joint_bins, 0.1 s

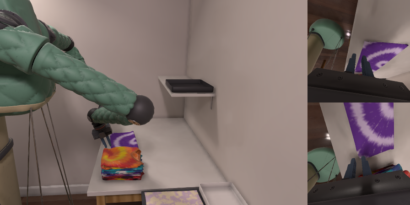R joints 61 2 -119 108 -146 80 33, 406 220 849, 31 6 -95, 95 -1 31, 18. L joints 41 88 -99 111 110 -20 -101, 392 530 849, 15 -48 -87, 98 -1 18, 18. Torso joints 935. Base. Camera 442 -1033 1472, 19 94 -27, 98 -19 2

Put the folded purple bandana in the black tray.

127 128 129 128 128 129 130 115 129 127 129 128 123 125 131 116 128 128 128 128
